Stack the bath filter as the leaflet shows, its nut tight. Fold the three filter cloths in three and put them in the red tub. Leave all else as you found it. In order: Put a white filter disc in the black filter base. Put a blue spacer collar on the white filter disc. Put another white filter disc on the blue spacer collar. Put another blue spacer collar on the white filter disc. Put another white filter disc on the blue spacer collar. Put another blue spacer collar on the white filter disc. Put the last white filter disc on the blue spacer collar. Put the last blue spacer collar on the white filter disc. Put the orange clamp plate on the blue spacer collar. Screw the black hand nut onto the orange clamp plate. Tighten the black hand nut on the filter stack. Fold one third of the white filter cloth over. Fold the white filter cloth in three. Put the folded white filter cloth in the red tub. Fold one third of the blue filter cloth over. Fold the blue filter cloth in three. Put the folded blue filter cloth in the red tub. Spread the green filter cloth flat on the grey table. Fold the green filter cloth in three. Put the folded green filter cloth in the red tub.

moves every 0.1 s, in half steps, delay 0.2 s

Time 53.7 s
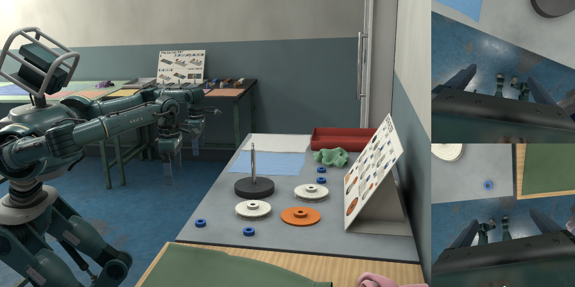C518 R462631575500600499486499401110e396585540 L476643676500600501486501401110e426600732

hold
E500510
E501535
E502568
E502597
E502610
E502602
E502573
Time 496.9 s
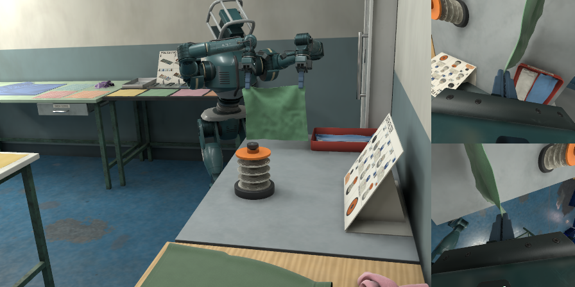C518 R532606767488591460477459412002e463564795 L589603752489591461525541588002e623575840

hold
hold
hold
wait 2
R497506496 L499506497
R495512493 L496512494
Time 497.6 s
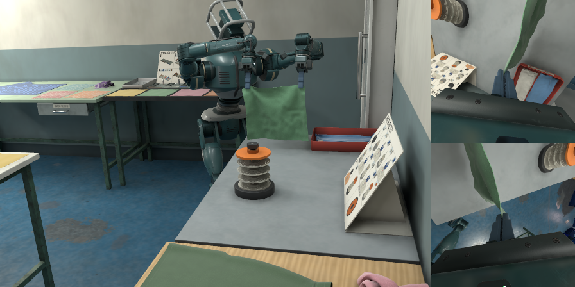C518 R532606767488591460477459412002e463564795 L589603752489591461525541588002e623575840

R490520488 L491522487
R488526485 L488528483
R486530484 L488530483
R487530487 L489530486
R488528494 L492528494
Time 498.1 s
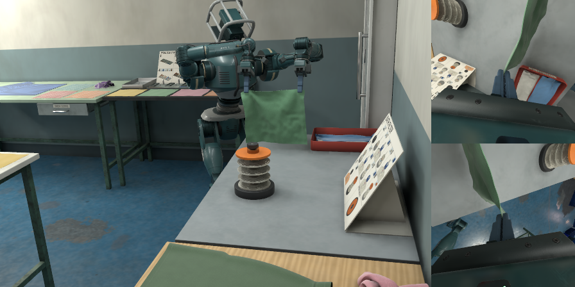C518 R529611764488591460477459412002e461567794 L587609749489591461525541588002e621578838

R490528502501502498500 L495526502
R495530513 L500530513501500498500
R504532522503500499500 L504534522503500499500
R508538533 L511538532503500499500
R511544541504500500500 L512542542503502499500e536512531
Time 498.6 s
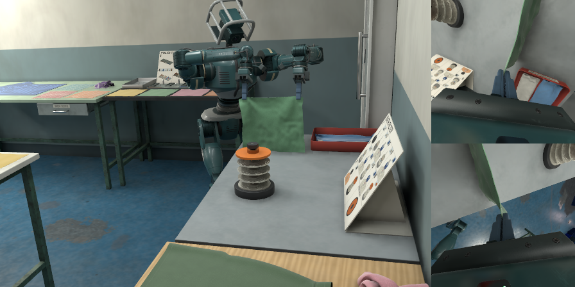C518 R528619766489592461476460412002e458571792 L587617750490592461525540588002e623582838

R513548549 L513548549504502500500e537512534
R515550555504500500500 L515550555504500500500
R516554557e518514496 L518556558
R516556557504500497500e524514497 L517556560503500499500
R517558560504500497500 L516558562
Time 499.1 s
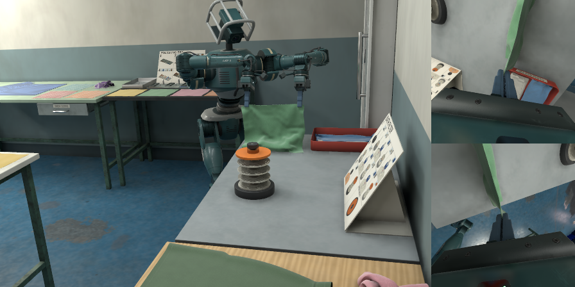C518 R531632779489593464476462411002e462575791 L590630763490593464525538589002e633586848

R517556560505500498500 L515556559504500500500
R517558560 L517558560505500498500
R516558557503500499500 L518558558
R515556559 L516558557
R516556557 L516556557
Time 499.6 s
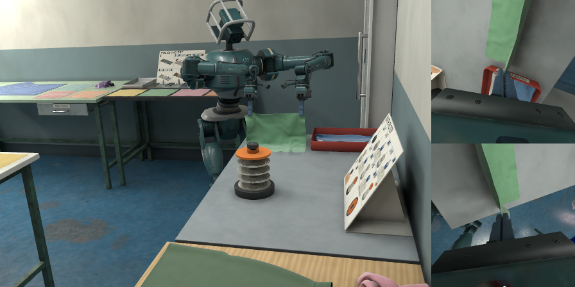C518 R535647794490594466476465409002e470581790 L595645778491594466525535590002e641592859

R517554556 L515552555
R515552555 L515552555
R513548554 L516550553
R512546551 L515548550
R513544549 L515544550e511506541
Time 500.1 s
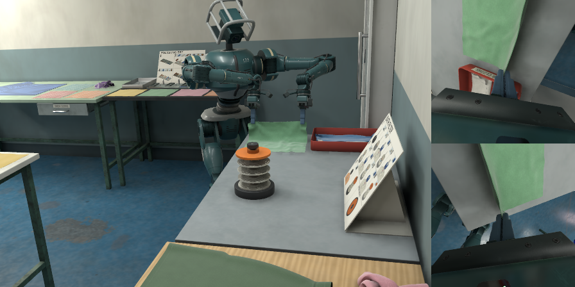C518 R539661809490594467476465409002e482589790 L599659793491594466525535590002e647598872

R513540545 L512540547
R512536542e537518512 L512534542
R510532538 L510532538
R509524531 L509524531
R508518524 L508520524
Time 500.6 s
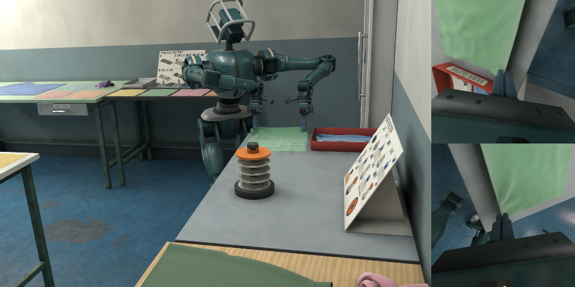C518 R542671821490594466476465409002e492595794 L602669804491594466525535590002e649600882

R505512516 L505514516
R502508510 L504510511
R500504504
hold
hold
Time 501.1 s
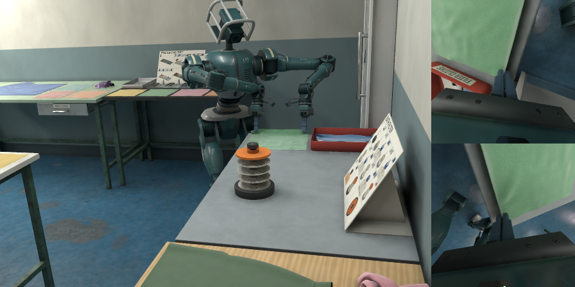C518 R543674825491594466476465409002e495598795 L603672808491594466525535590002e649600886

R501496498503500499500 L499494497503500499500
R500492496508500497500 L498490495508500497500
R497484492513500497500 L498482490513500497500
R496478487516500495500 L497478487515502496500
R496476482519500494500 L497476483519502494500
R494478481521500495500 L496478480521500493500
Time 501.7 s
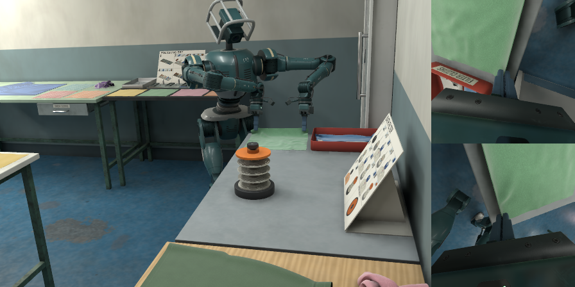C518 R543672824492596473476471407002e492598794 L603670807493596472526529592002e649600883

R493480479521500495500 L496480478521500495500
R492484476521500495500 L494484477521500495500
R492488471521500495500 L493486474521500495500
R492490471521500495500 L492490471521500493500
R492492471521500495500 L493494470521500493500
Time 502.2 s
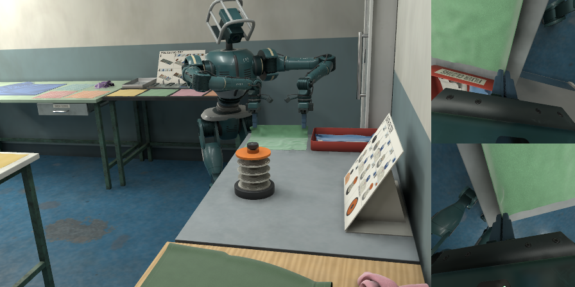C518 R541666817498600492475492404002e476597789 L602664801498600492527508596002e645596866

R493494470521500495500 L491494469519500494500
R492498467521500495500 L491496469519500494500
R491500469521500495500 L492500467519500494500
R491504469521500495500 L492506467521500493500
R491506469521500495500 L491508469521500493500
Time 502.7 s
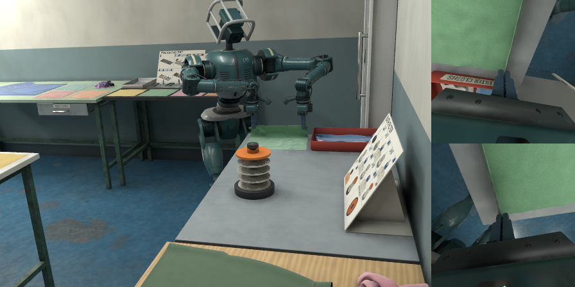C518 R539665809503599511474511404002e465601788 L600663793504599511527489596002e636596850

R492510471522500496500 L492510471521500495500
R492512471521500495500 L492512471521500495500
R494516472521500495500 L494516472521500495500
R493518474521500495500 L493518474520500492500
R493520479521500495500 L494522477520500492500
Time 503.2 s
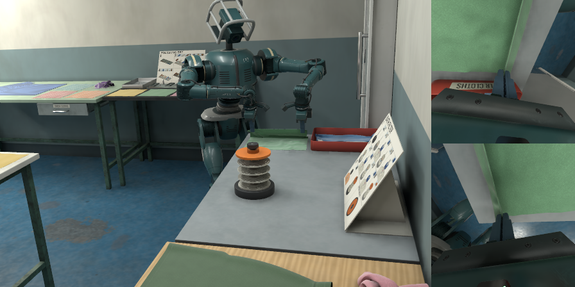C518 R537668802507595529475530408002e458607788 L597665785509595530526469592002e623598836

R494522481521500495500 L495524479519500494500
R495524484521500495500 L496526485519500494500
R496526485518500496500 L497524487519500494500
R498520490513500496500 L497520492513500496500
R498514495508500497500 L498514495508500497500
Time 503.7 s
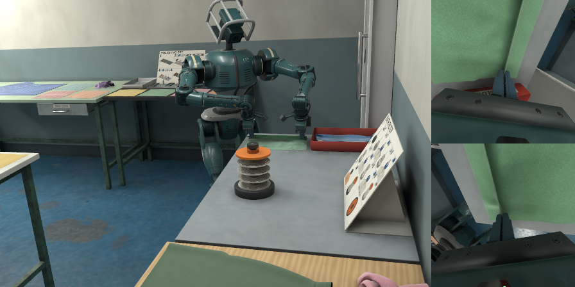C518 R536674797512588546477548415002e457615789 L596671780514588546523452585002e606605825

hold
hold
L501500498
hold
hold
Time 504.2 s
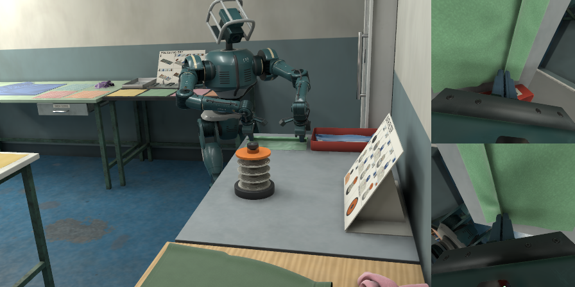C518 R536675796513586549478551417002e457616790 L596673779514586549523449583002e601607823

R501500498495500502514e502488496 L499500497495500502514
R501498494489500504526 L498498495489500504526
R500496491482500504500 L496494489482500504500
R498494486479500505521 L495492484479500507519e537476516
R494492481474500507500 L495492479476500508500
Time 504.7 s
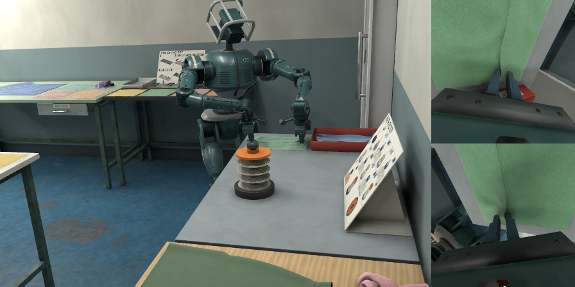C518 R536675795511590543477544413022e458613789 L595673778513589543524455586024e606606825

R495490479474500507500 L495492479474500507500
R496492482479500505500 L496490482479500505500
R496492485487500504500 L496490485487500504500
R495488479487500504500 L495486479487500504500
R494482472482500504494 L492484471481500506494
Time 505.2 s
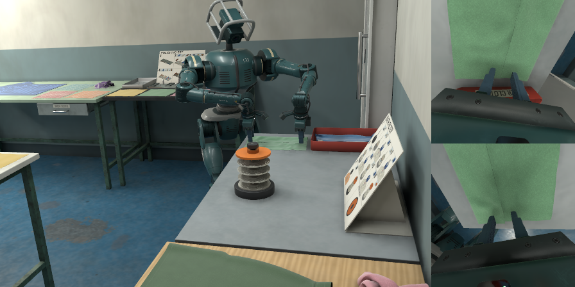C518 R534673790506597525475526407034e458608788 L594670773508596525526473593034e613602829

R489484463478500504500 L490484462477500506500
R488488453477500506500 L487490455477500506500
R486494448479500507500 L485494450479500505500
R488498449481500506500e505480498 L485498450482500504500
R489500461487500504500 L489500461487500504500
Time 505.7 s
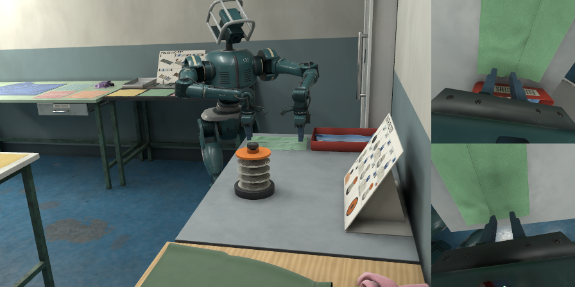C518 R532670780501600507474507404028e458603788 L591667763503600507527492596028e614600829

R493500474490500502500 L493500474489500504500
R497500487 L497500487
hold
R500500500
hold
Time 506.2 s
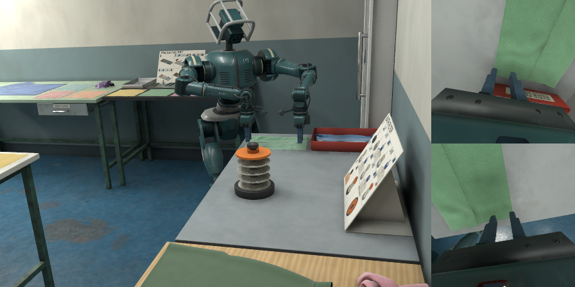C518 R530670774499600500474500403028e458601788 L589667757500600499527500596028e612601828

R500502500 L501500498
R499508497 L502506496
R501514494 L500514496
R501522494 L499524493e488508494
R501528494 L499528493e485512490
R500528496 L500528496e489510495
R499524497 L501524498
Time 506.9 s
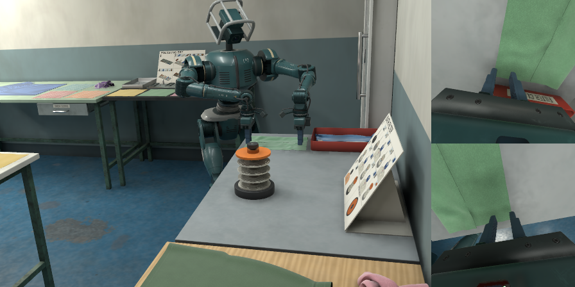C518 R530673773499600500474500403028e459603788 L590670755500600500527500596028e609603827

R501516498 L501516498
R500512500 L500512500
R500508500 L500508500
R500506500 L500506500
hold
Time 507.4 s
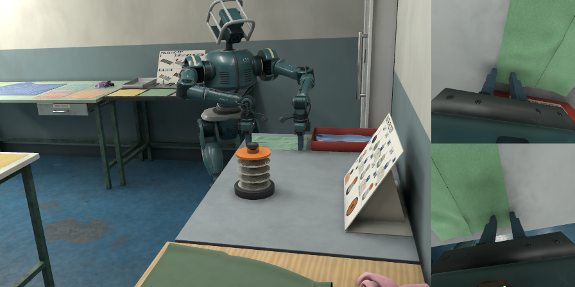C518 R530678772499600500475500403028e459605788 L590675755500600499527500596028e608605826

hold
R499504502500500500494 L501504503500500500494
R500504504 L500504504
R502504505502500501495 L502504505500500500496
R502504505 L502504505502500501493
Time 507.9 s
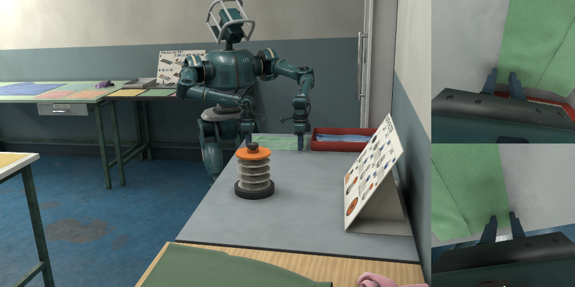C518 R530678772500600499475499403022e459605788 L590675755500600499527501596022e609605827

R502504505500500500495 L502504505
R501504507 L502504505500500500494
R501504507500500500496 L504504506
R501504507 L504504506500500500497
R501504507502500501497 L503504508
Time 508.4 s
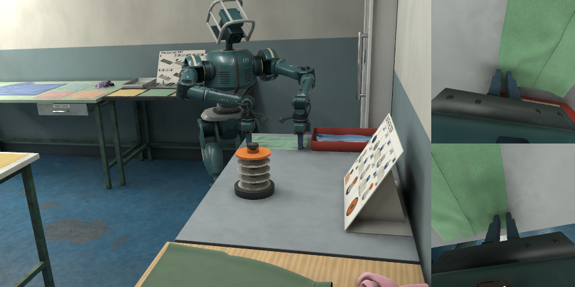C518 R531678774499600499474499403010e459605788 L590675756500600499527501596008e610605827

R501504507 L503504508503500499497
R500504504500500500497
L501504503500500500500
L502504501500500500504
hold
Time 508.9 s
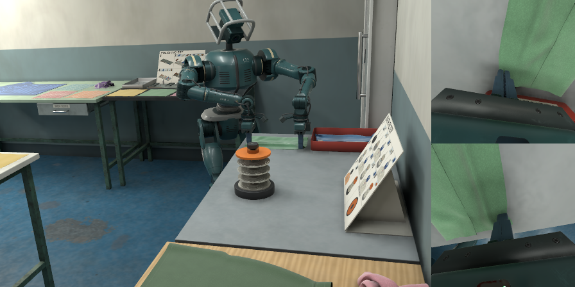C518 R531678775499600499474499403000e459605788 L590675758501600500527500596002e611605828

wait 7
R500500500
R500496500
R501492498500500500530
R499488497
R498488495
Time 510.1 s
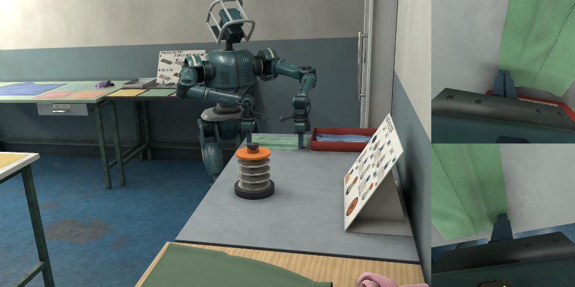C518 R531677775499600500474499403000e459605788 L590675758501600500527500596002e611605828

R499488493
R499490493
R498492495
hold
R499498497
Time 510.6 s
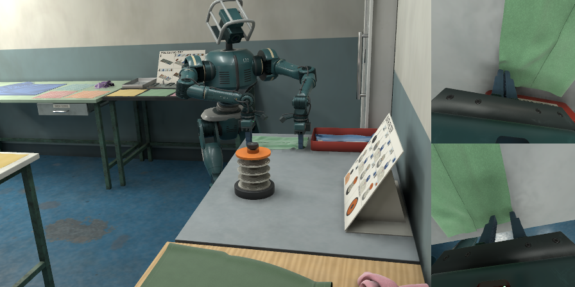C518 R531675774499600499474499403030e459603788 L590675758501600500527500596002e611605828

R501500498
hold
hold
hold
R500504500
R501506498
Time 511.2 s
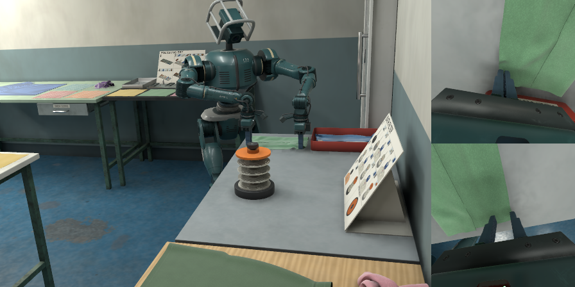C518 R531674773499600499474499403030e459603788 L590675758501600500527500596002e611605828

R501510494
R501512494
R503514495
R502512496
R501512498
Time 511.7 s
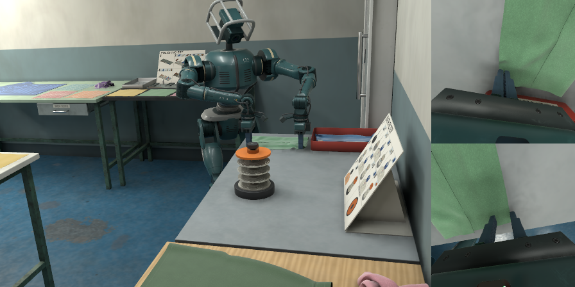C518 R531677772499600499474499403030e459605788 L590675758501600500527500596002e611605828

R500512500
R500508500
R500508500
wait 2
R501508503502500501494
hold
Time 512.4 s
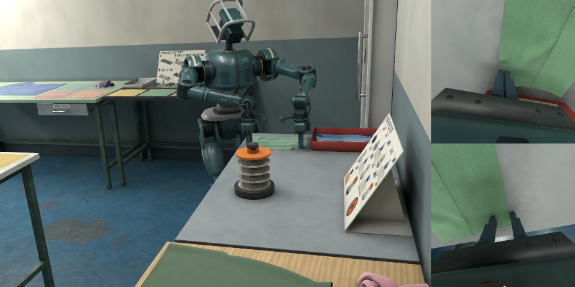C518 R531678772499600499474499403030e460606788 L590675758501600500527500596002e611605828

R502508505
R501508507500500500493
R501508507
R502508505500500500493
R501508507
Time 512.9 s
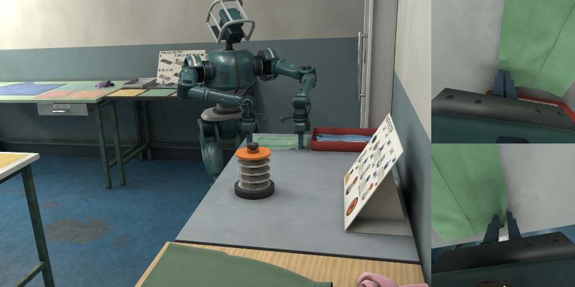C518 R531678773499600499474499403017e460606788 L590675758501600500527500596002e611605828

R501508507502500501497
R501508507
R501508507500500500497
R501508507
R501508507
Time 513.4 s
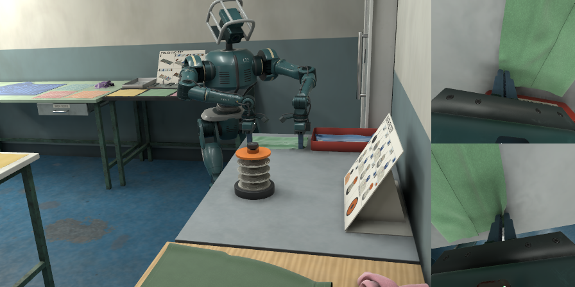C518 R532678774499600499474499403002e460606788 L590675758501600500527500596002e611605828

hold
R500508504502500501497
hold
hold
R500504504500498500504 L501500503497500501500
R500498504497498501500 L500494504
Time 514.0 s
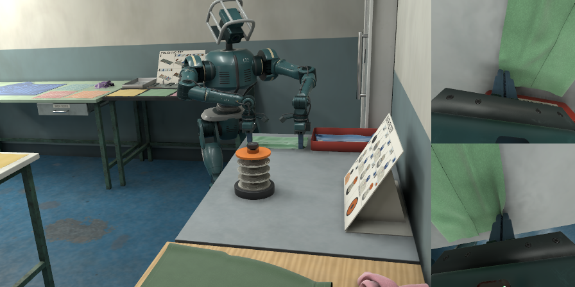C518 R532678775499600499474499403002e460606788 L590675758501600500527500596002e611605828

R501488507495500502500 L502484505492498503500
R503476508489500504500 L501476507489498504500
R505470512487500504500e505470498 L504472511487498504500
R506472514485500504500 L504472515484500505500
R505476516484500505500 L504474518484500505500
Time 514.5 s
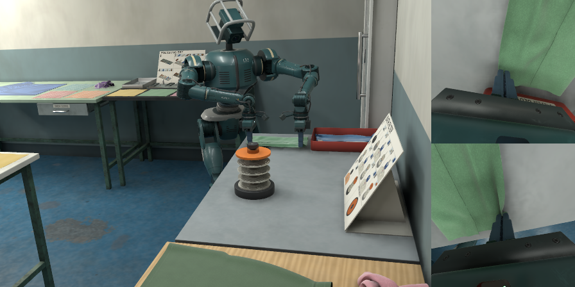C518 R532676776498600495474495403002e460604788 L591673759499600495527505596002e616603831

R504478518482500504500 L504478518482500504500
R506480519482500504500 L504480518481500506500
R507482521482500504500 L504482522481500506500
R506484523481500506500 L506484523481500506500
R506486523481500506500 L506488523481500506500
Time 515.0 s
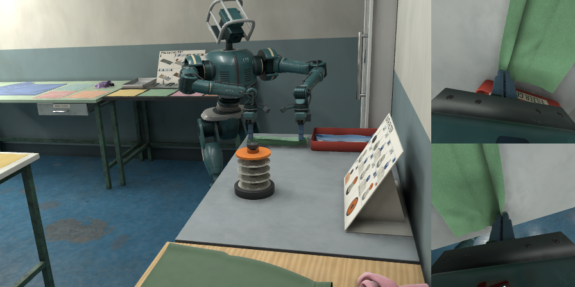C518 R533669780495598480475479405002e463598787 L591667763495598479526521594002e628600841

R508490524479500505500 L505490525481500506500
R507492526479500505500 L506494528482500504500
R507494526479500505500 L506496528479500505500
R507496526479500505500 L506498528479500505500
R509500527479500505500 L507500526479500505500
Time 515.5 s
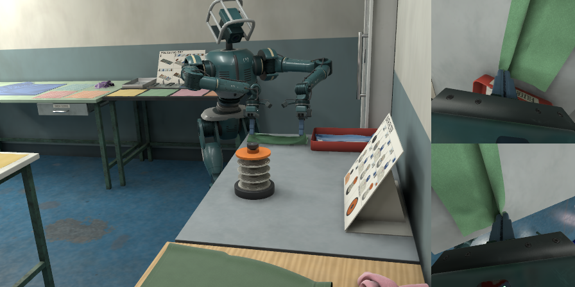C518 R535666787489592462477460411002e473594788 L593663771490592461524540588002e639600856

R507504526481500506500 L507502526481500506500e521504547
R507506526481500506500e547496513 L506506528479500505500
R507506526479500505500e553498515 L507506526479500507500e518510549
R509508527477500506500 L506512528479500507500
R507512526479500507500 L505512525479500507500
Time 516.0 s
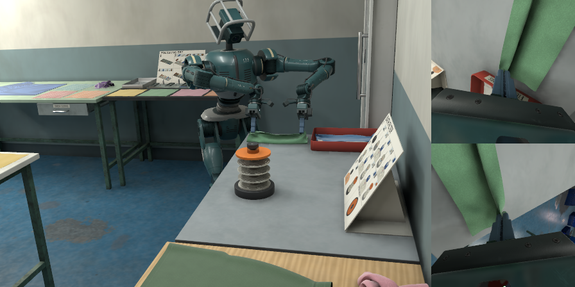C518 R537666794485583446479444420002e485594791 L595664778485582445522557579002e646603869

R505518525479500505500 L505520525479500505500
R506518523479500505500 L505518521478500504500
R505520521479500505500 L505520521479500505500
R506520519479500505500 L504520520481500506500
R504516513485500504500 L503516513485500504500
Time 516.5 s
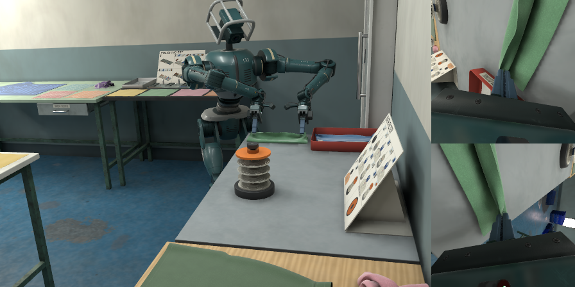C518 R539669800482571432482430431002e496597795 L596668783482570431519571568002e648606879

R503512508492500503500 L500510509490500502500
L500504504495500502500
R500502500497500501500
hold
R500500500500500500500
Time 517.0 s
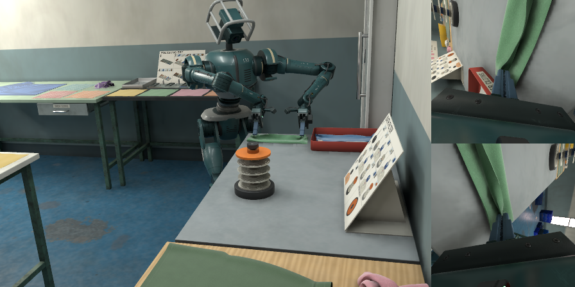C518 R540673803480562424485422440002e503601799 L597671786479561424516579559002e648610886

hold
hold
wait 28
R502500501
R504498502 L499500502
hold
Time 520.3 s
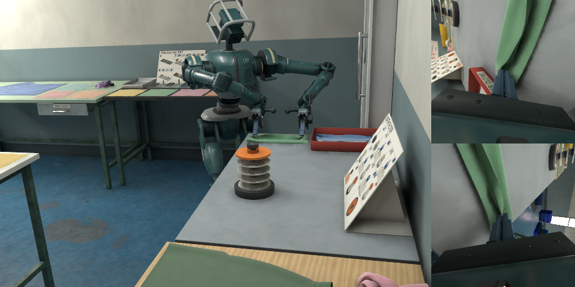C518 R540673803480562424485422440002e503601800 L597671786479561424516579559002e648610886

R503498499 L496500503
R504498500 L496500503
hold
L499500502
R500500500
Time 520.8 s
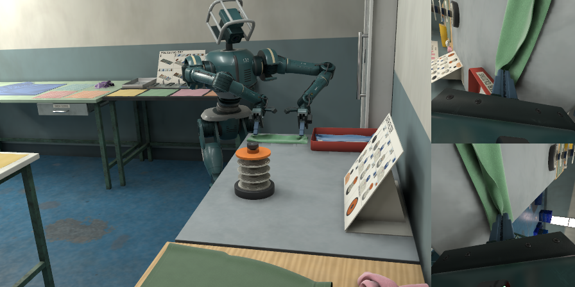C518 R541672803480562424485422440002e504601800 L596671787479561424516579559002e648610886

hold
hold
R496496498500500500514 L503496495500500500514
R491492495500500500528 L506492492500500500528
R488488492 L506488488
R490486493 L506486488
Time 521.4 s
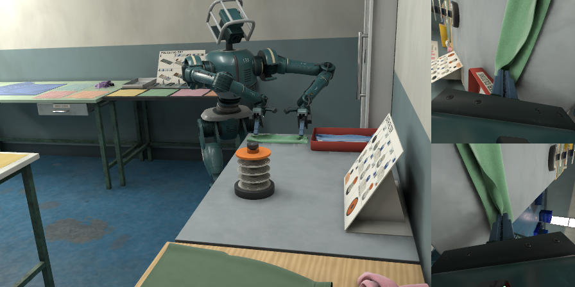C518 R540672803480562424485422440011e503600799 L596670786479561424516579559011e648610886

R494490495 L503490490
R497496496
hold
hold
hold
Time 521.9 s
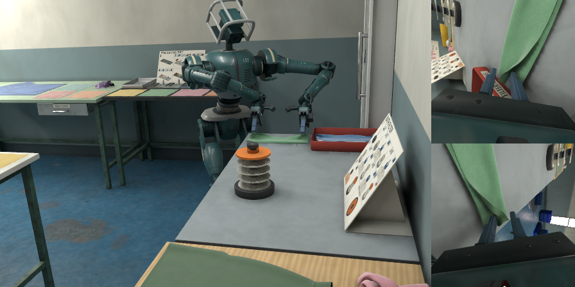C518 R539670801480562424485422440030e501599798 L597668784479561424516579559030e648609885

hold
R500500504 L503500504
R502500510 L503500508
R503502517 L505502516
R504504522 L506504523
R506504528 L508504529
R507502530503500499500 L509504531501500498500
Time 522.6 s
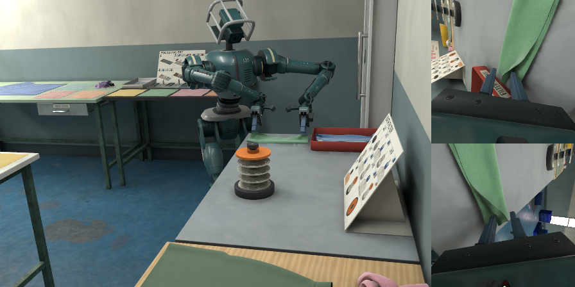C518 R539670804480562424485422440030e503600799 L598669787479561424516579559030e649608888

R507500535505500498500 L510502534503500499500
R508500538505500498500 L511500537504500500500
R509498536508500497500 L509496536504500500500
R509494531509502496516e510498507 L509494531507498499512
R505490521513508491500e499480497 L507492521514494503500
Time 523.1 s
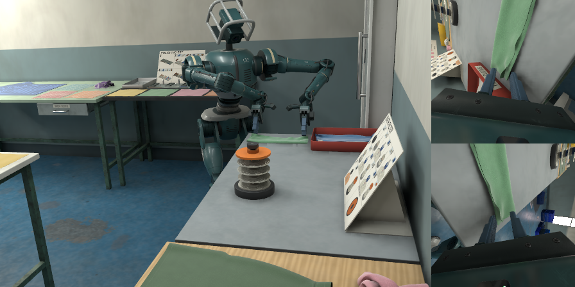C518 R541670812481565426484424437030e507603802 L601669796480563425516578561030e650606896

R503488513515512488500e491468491 L504488511520490505500
R497484501517514484500 L500484500524486505500
R496482496519516480500 L499480493527484505500
R495482493520518479500 L497480492528484507500
R495482493519518480500 L497480492528484507500
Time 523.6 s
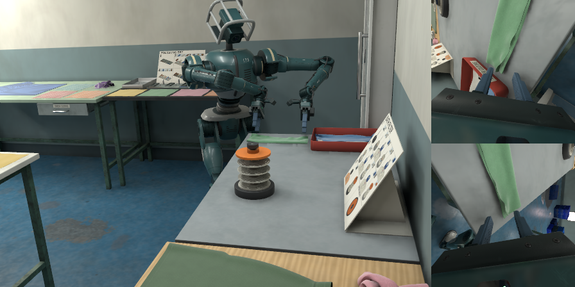C518 R542667816482576437471435430046e502598799 L602666799483573434508568573042e650603895

R494486490516520481500 L497484492526482506500
R495490488513522482500e467466486 L496488489523480507500
R493494487513524484500 L497492487521476508500
R493496487512526486500 L497494487519474507500
R493500487512528486500 L496498485519472507500e495490457
